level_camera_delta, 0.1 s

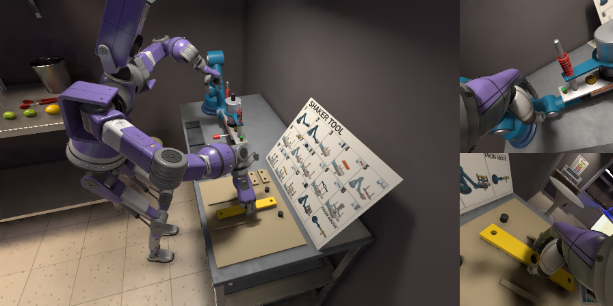R 63 763 556, 0 100 0, 29 0 -96, 30, tips 15 22 124, 24 67 125, 5 66 125, -10 42 56. L -89 549 1142, 0 100 0, -91 0 -41, 22, tips 15 -21 124, 15 -72 126, 6 -43 74, -10 -40 66. Base. Camera 796, -1 65 76, 100 1 0

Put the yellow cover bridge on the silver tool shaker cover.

R499483503500499500485t504538484i498480493m500482491r500499500 L500500500500500500501t500500500i500500500m500499499r500499500 B500500500
